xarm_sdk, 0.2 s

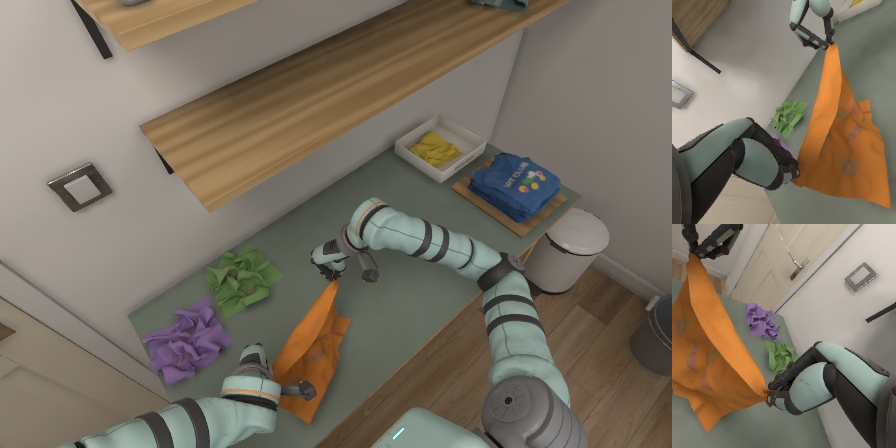R 501 -210 1014, -1 0 -100, 76 65 -1, 0, tips 12 27 105, 19 37 104, 3 39 104. L 414 6 1012, 0 0 -100, -96 26 0, 0, tips 12 -30 104, 17 -36 103, 4 -39 106. Base. Camera 132 4 1720, 52 -34 -78, -62 -78 -7
right.set_servo_cartesian([500.6, -210.1, 1014.3, -179.7, -0.1, 130.9])
right.set_gripper_position(0)
right.move_thumb(12.1, 26.8, 104.6)
right.move_index(19.0, 36.7, 103.6)
right.move_middle(3.4, 38.7, 103.9)
left.set_servo_cartesian([414.4, 5.9, 1011.9, 180.0, 0.2, -105.2])
left.set_gripper_position(0)
left.move_thumb(12.5, -29.5, 103.9)
left.move_index(16.6, -36.2, 103.3)
left.move_middle(3.8, -38.7, 105.6)
base.move(0.0, 0.0, 0.0)

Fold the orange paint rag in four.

right.set_servo_cartesian([517.5, -202.5, 1002.5, -179.9, 0.1, 130.8])
right.set_gripper_position(5)
right.move_thumb(13.5, 38.5, 101.3)
right.move_index(16.8, 31.0, 101.1)
right.move_middle(3.6, 37.8, 104.0)
left.set_servo_cartesian([430.4, 12.4, 999.5, 180.2, 0.1, -105.1])
left.move_thumb(13.5, -38.9, 100.9)
left.move_index(16.6, -31.7, 101.1)
left.move_middle(3.7, -35.6, 103.5)
base.move(0.0, 0.2, 0.0)
